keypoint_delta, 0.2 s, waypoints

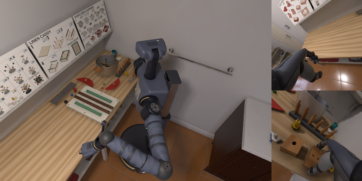R 112 1213 1405, 0 100 0, -90 0 44, 79, tips 16 -2 126, 23 93 127, 6 92 125, -9 41 57, -21 39 52. L -194 967 368, 0 100 0, 99 0 10, 33, tips 14 -23 124, 23 -70 125, 6 -71 125, -10 -40 66, -22 -39 60. Base. Camera 2090, 5 75 66, 100 -7 0

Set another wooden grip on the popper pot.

R495472502487500506514500493t498525501i500494501m500479497r499501499l500501499 L500500500504500500496500499t500501500i500500500r500500500l500500500 B500500500
